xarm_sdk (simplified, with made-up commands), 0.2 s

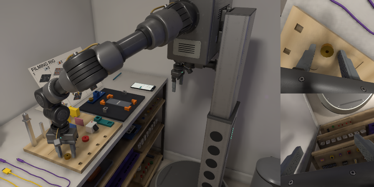R 226 -222 26, 0 0 -100, 0 100 0, 110. L 378 601 38, -1 0 -100, 89 46 -1, 48. Base. Camera -258 1043 703, 46 -75 -48, -86 -51 -2
right.set_servo_cartesian([226.3, -221.5, 26.1, -180.0, 0.0, -180.0])
right.set_gripper_position(850)
left.set_servo_cartesian([377.6, 601.1, 37.8, -179.5, 0.0, 117.7])
left.set_gripper_position(373)
base.move(0.0, 0.0, 0.0)

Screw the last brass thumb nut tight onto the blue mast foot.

right.set_servo_cartesian([226.1, -221.7, 26.1, -180.0, 0.0, -180.0])
left.set_servo_cartesian([377.3, 601.2, 31.5, -179.6, 0.0, 117.7])
base.move(0.1, 0.0, 0.0)
